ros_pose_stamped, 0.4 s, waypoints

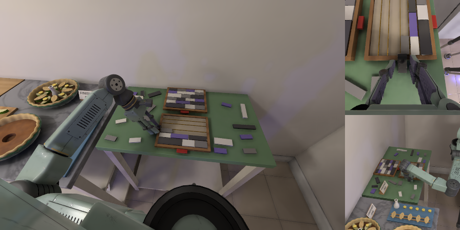R 539 241 830, 13 -50 -86, -97 -25 0, 36. Base. Head 22 48. Camera 229 29 1314, 62 25 -74, 37 -93 0
pose: {position: {x: 0.5388, y: 0.2414, z: 0.8296}, orientation: {x: 0.761, y: -0.592, z: 0.210, w: 0.162}}
gripper: {position: 0.0357}
base: {forward: 0.0000, left: 0.0000, turn_left: 0.000}
head: {pan: 0.377, tilt: 0.838}

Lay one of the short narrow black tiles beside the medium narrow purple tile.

pose: {position: {x: 0.5394, y: 0.2408, z: 0.8293}, orientation: {x: 0.762, y: -0.590, z: 0.211, w: 0.161}}
base: {forward: -0.0001, left: 0.0001, turn_left: 0.000}
